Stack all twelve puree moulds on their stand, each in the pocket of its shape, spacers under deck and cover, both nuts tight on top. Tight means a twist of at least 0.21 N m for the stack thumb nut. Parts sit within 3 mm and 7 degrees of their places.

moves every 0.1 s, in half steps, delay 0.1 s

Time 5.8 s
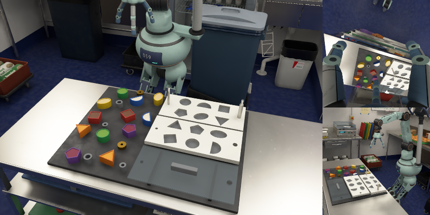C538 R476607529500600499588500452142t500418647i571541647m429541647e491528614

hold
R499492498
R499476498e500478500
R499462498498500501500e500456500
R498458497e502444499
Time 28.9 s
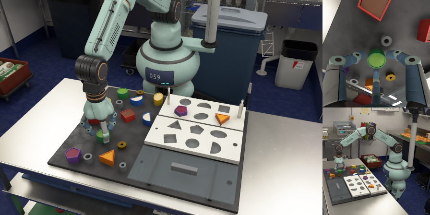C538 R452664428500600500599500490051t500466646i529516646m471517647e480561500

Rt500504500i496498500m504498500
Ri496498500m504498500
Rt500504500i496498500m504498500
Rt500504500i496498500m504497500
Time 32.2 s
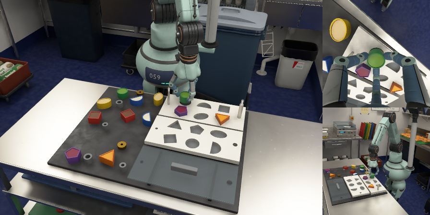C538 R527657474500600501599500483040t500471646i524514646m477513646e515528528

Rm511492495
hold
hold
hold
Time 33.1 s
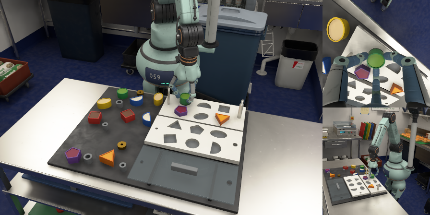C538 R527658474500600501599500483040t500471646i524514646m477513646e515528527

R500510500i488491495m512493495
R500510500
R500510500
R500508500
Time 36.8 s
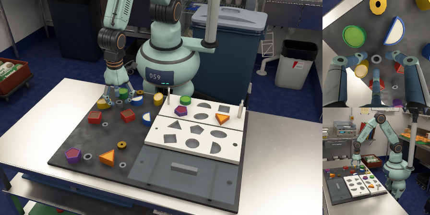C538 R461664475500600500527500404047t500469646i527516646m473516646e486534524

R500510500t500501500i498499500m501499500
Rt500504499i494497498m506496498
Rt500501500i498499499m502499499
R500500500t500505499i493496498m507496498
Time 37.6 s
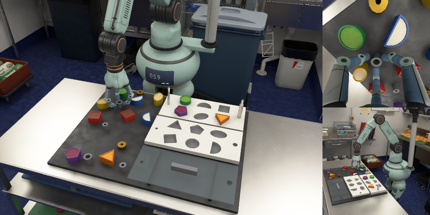C538 R461666475500600500527500404032t500475647i520512646m479512646e485535523

Rt500505500i497498500m503498500
Rt500505500i495498500m505498500
Rt500505500i495498500m505498500
Rt500505500i496498500m504498500
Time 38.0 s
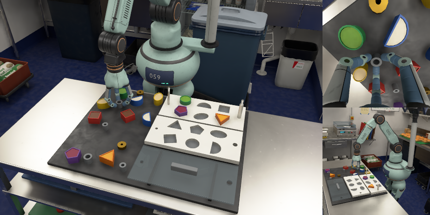C538 R461666475500600500527500404024t500480647i517510647m483510647e485535523

Rt500503499i496497498m504498498
Rt500506497i491494495m509495495
Rt500510495i486491492m514492492
R500498500i486492492
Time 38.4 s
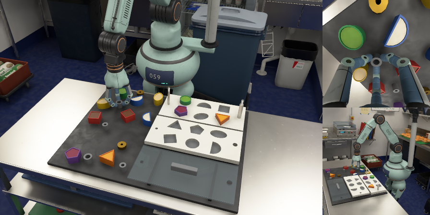C538 R461666475500600500527500404022t500481647i516509647m484509646e485535523

R503480500t500510495
R509458498i487493493
R522438496
R541426491
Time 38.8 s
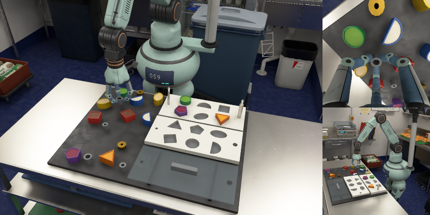C538 R463657474500600500527500404021t500482646i516509646m484509646e489530528

R567426486
R590434479
R607450475
R614464475
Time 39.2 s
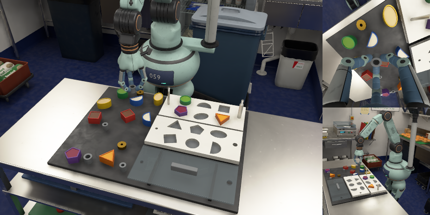C538 R485642470499600500527500404021t500482646i516509646m484509646e499525535

R616472474
R617478475
R619480474
R620480473
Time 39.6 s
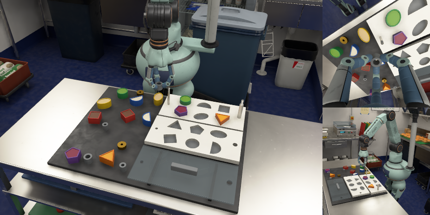C538 R507637465499600500527500404021t500482646i516509646m484509646e507524535

R620482473
R620482473
R620482473
R620482473
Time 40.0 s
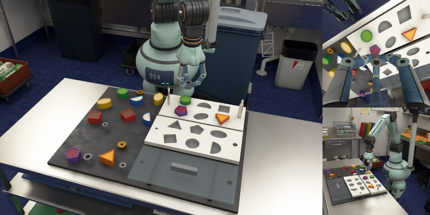C538 R534633459500600500527500404021t500482646i516509646m484509646e516526532

R619482474
R619484474
R616490474
R604496475
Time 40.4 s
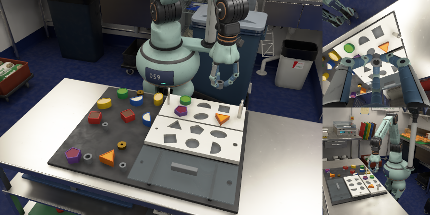C538 R559629454500600500527500404021t500482646i516509646m484509646e526531525

R585504480
R563512487
R537516492
R516514498
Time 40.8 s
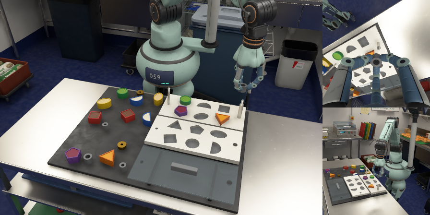C538 R574632450500600500527500404021t500482646i516509646m484509646e534537521

R504508499
hold
hold
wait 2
R500518500
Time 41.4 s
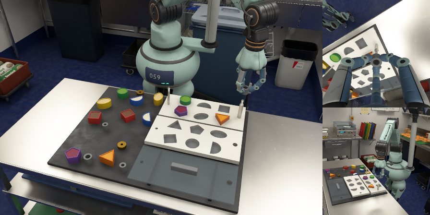C538 R575633450501600500527500404021t500482646i516509646m484509646e535537520

R499534498
R499534498
R500526500
R500516500
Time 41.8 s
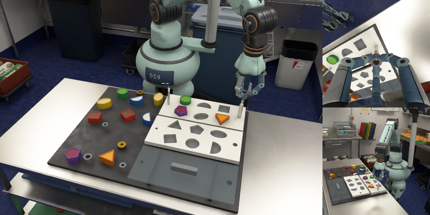C538 R575639450501600500527500404021t500482646i516509646m484509646e536539518

R500510500m512492493
R500510500
R500514500
R500518500
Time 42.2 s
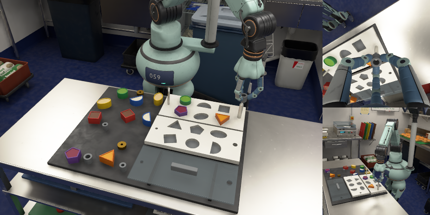C538 R575641450501600500527500404021t500481646i516509646m484509646e536540517

R500524500
R500532500
R500540500
R500546500
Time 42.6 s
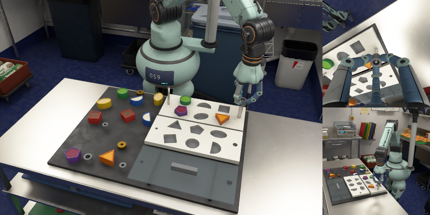C538 R575647450501600500527500404021t500481646i516509646m484509646e537542515

R500548500
R502544499
R500536500
R500526500
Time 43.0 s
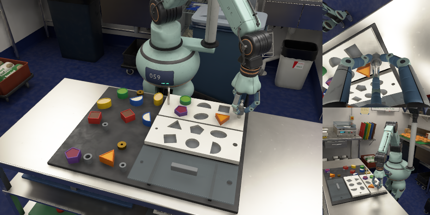C538 R575658450501600500527500404021t500481646i516509646m484509646e539546512

R500518500
R500508500
hold
hold
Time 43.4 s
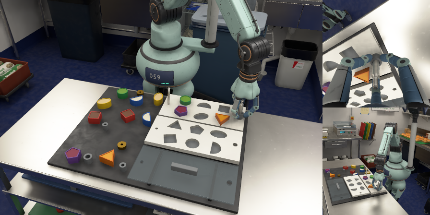C538 R575660450501600500527500404021t500481646i516509646m484509646e539547511

R500500500500498500500t500505498i494496497m507496497
R500500500500496500500t500500499i500499500m501500500
R500498500500496500500t500498500i502501500m498501500
R500496500500496500500t500496500i503502500m496502500
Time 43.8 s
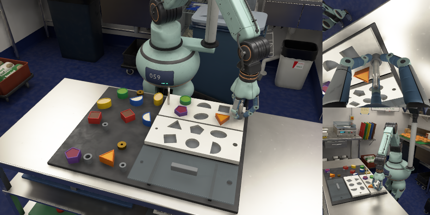C538 R575660450501600500529500404024t500480646i517509647m483509647e539547511

R500486500500496500500t500490500i509506500m491505500
R500472500t500482500i516510500m484510500
R500450500500498500500t500485500i514508500m487508500
R500432500i509505500
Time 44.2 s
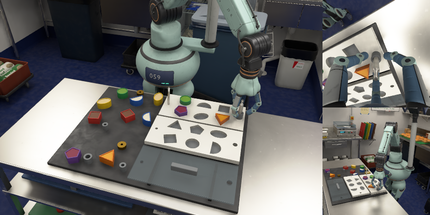C538 R575654450501600500531500405054t500464646i530517647m470517647e538544514

R496408498500498500500
R484398499500496500500m499501500
R440428504500494500500
R394478506501492502500
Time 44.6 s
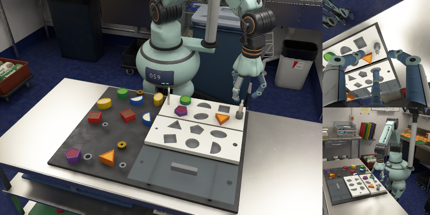C538 R566635451501600500535499406061t500461646i533519647m467519646e532536520

R374510506503492500500
R368526506500490500500
R368532506500490500500
R369530507501492502500
